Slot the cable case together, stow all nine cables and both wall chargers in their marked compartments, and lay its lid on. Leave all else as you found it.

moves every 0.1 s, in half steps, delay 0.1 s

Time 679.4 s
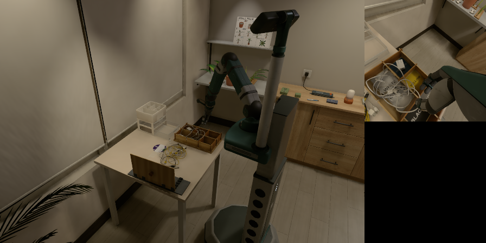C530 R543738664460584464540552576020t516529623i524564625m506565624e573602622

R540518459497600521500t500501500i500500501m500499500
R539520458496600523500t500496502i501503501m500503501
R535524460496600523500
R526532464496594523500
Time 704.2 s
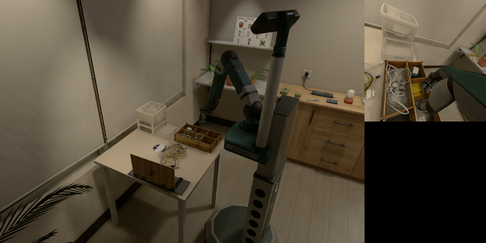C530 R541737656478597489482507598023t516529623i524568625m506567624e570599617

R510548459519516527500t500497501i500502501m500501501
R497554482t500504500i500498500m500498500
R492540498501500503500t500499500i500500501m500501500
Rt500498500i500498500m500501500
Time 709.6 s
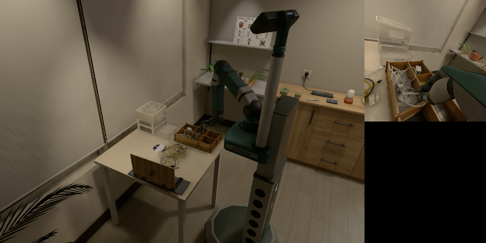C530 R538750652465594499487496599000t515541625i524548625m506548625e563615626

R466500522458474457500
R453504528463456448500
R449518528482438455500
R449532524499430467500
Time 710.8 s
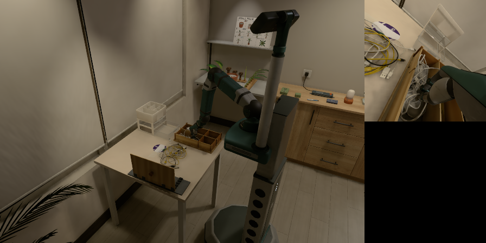C530 R525770659507600500435504576000t515542625i525549625m506548625e552631627

hold
hold
R500502500500500500500
R500502500
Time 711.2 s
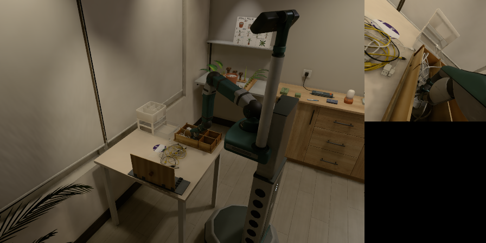C530 R525773659502600506435497576000t515542625i525549625m506548625e552634628

hold
hold
hold
hold
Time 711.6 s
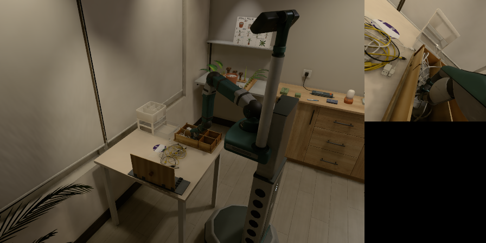C530 R525773659502600506435497576000t515542625i525549625m506548625e552634628

hold
hold
hold
hold
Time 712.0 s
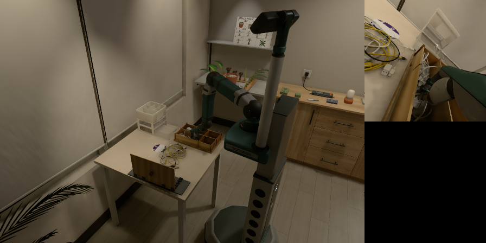C530 R525773659502600506435497576000t515542625i525549625m506548625e552634628

hold
hold
hold
hold
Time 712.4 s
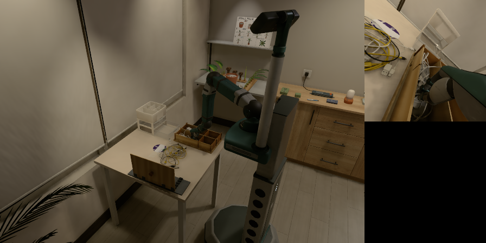C530 R525773659502600506435497576000t515542625i525549625m506548625e552634628

R501500498t502518493
R504500498t501512495i499498499m500498498
R505500496t501497498i500509501m500511500
R506500494t501486500i500518501m500519501
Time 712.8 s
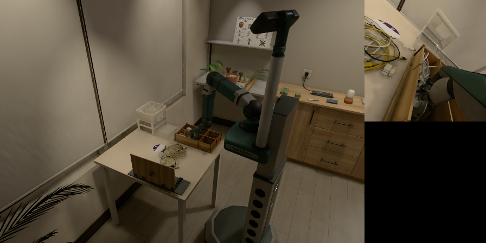C530 R525773658502600506435497576000t515542624i524549625m506548624e552634628

R503500495t500481500i501521501m500516501
R499500497t500483501i501520499m500514501
R498498499t500492500i500517497
R498496499t500496500i499512497m500504500
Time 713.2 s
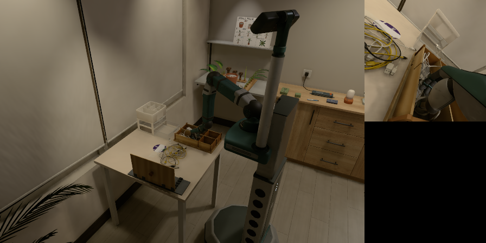C530 R526773657502600506435497576029t515525624i525569625m506568625e552633628

R498492499i498507498
R498488499i499499501
R496480500t499500500i500494502
R497474498500498500500
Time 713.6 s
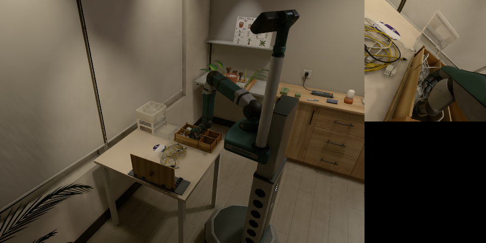C530 R526771657502600506434497575036t515522624i523576624m506570625e552631627

R505466496500500500500t500501500i501496501
R513458494
R519446488500502500500
R521440484
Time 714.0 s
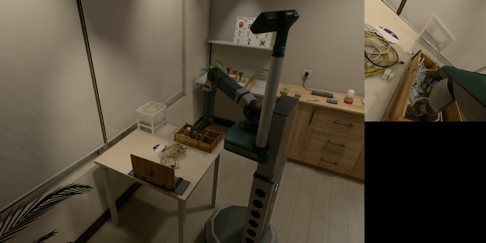C530 R527763656502600506435497576033t515523624i524571625m506570625e554622625

R514458487
R505482496
hold
hold
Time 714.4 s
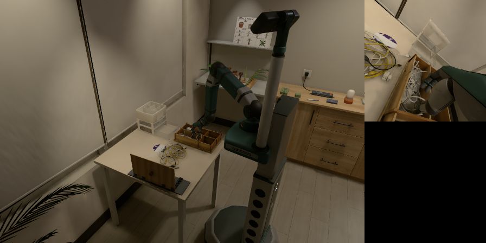C530 R529756654502600506435497576033t515523624i524571625m506570625e556617623

hold
R500466500
R500432500
R501414505497502498500
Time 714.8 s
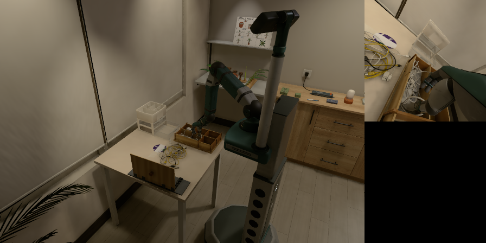C530 R529754654502600506435497576033t515523624i524571625m506570625e557615622

R503418515488504493500
R504438549469512482500
R509460579450520471500
R514472599436526463500
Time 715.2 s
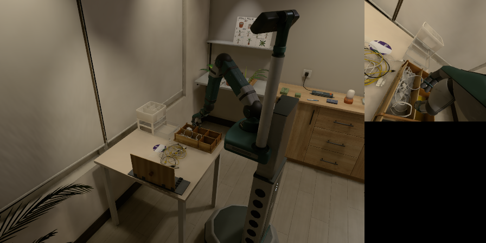C530 R530737660510599492440513579032t515523624i524571625m506570625e565601616

R515478597437524466500
R510486562459516476500
R506494522
hold
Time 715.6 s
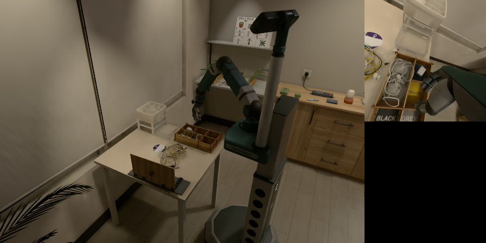C530 R533733674526586455457551574032t515523624i524571625m506571625e565610624

hold
R502502501500500500500
hold
R485508486500496500500t500501500i500499500m500499500
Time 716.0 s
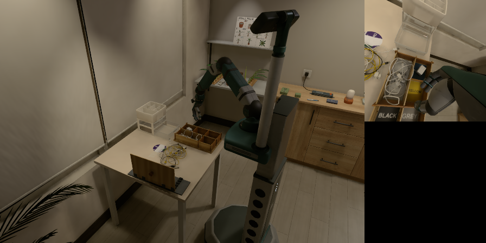C530 R533733674526586455457552574032t515523624i524571625m506571625e566610624

R454524464500488500500t501506499i499497499m500497499
R429536447500482500500t500502500i500499500m500499500
R419540441500478500500t500507499i500496500m500497499
R420540439500478500500t500501500i500500501m500499500
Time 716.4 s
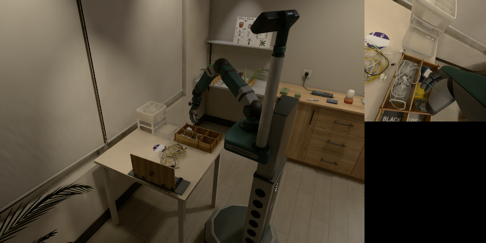C530 R523738666530586458451552570027t515527624i524569625m506569625e557613622

R421540440502480501500t500506499i499497499m500496499
R421540440502480501500t500500501i500499499m500500501
R419538441500480500500t500497501i501500500
R421538440500480500500i501501501
